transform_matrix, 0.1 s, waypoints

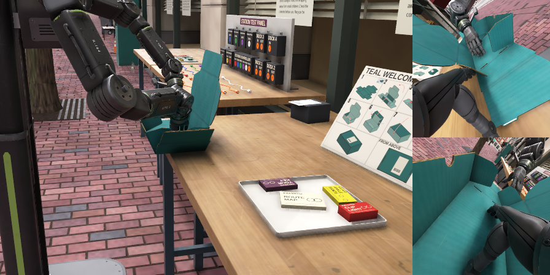R 399 -25 797, 1 2 -100, 15 99 2, 81, tips 13 -32 88, 17 110 90, 3 111 90, -11 111 87, -26 106 69. L 453 233 828, 1 -5 -100, -12 99 -5, 81, tips 13 31 89, 17 -109 91, 3 -111 90, -10 -111 88, -26 -106 69. Base. Camera 156 -1387 1236, 24 93 -29, 97 -25 1
right matrix: -0.988 0.155 0.014 0.399 0.155 0.988 0.019 -0.025 -0.010 0.021 -1.000 0.797; gripper: 0.081; thumb: 0.013 -0.032 0.088; index: 0.017 0.110 0.090; middle: 0.003 0.111 0.090; ring: -0.011 0.111 0.087; little: -0.026 0.106 0.069
left matrix: -0.993 -0.116 0.011 0.453 -0.117 0.992 -0.051 0.233 -0.005 -0.052 -0.999 0.828; gripper: 0.081; thumb: 0.013 0.031 0.089; index: 0.017 -0.109 0.091; middle: 0.003 -0.111 0.090; ring: -0.010 -0.111 0.088; little: -0.026 -0.106 0.069
base: 0.000 0.000 0.000

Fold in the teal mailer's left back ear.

right matrix: -0.987 0.158 0.002 0.398 0.158 0.987 0.001 -0.027 -0.002 0.002 -1.000 0.789; thumb: 0.013 -0.027 0.092; index: 0.018 0.109 0.090; middle: 0.002 0.092 0.098; ring: -0.010 0.111 0.088; little: -0.026 0.105 0.069
left matrix: -0.994 -0.105 0.003 0.424 -0.105 0.993 -0.060 0.206 0.004 -0.060 -0.998 0.833; thumb: 0.012 0.031 0.089; index: 0.018 -0.110 0.090; middle: 0.003 -0.110 0.091; ring: -0.010 -0.111 0.087; little: -0.026 -0.105 0.069
